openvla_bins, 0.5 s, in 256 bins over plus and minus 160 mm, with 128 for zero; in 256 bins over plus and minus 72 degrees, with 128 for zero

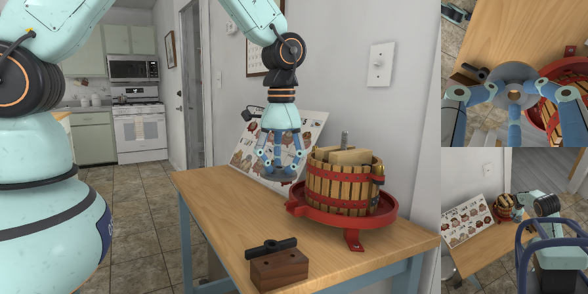R 135 46 608, 1 97 23, 93 -10 36, 29, tips 0 -23 145, 19 11 144, -19 12 145. Base. Camera 351, -2 -97 -22

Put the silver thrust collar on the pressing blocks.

185 61 131 128 128 128 25 128 128 128 128 128 128 128 128 128 128 128 128
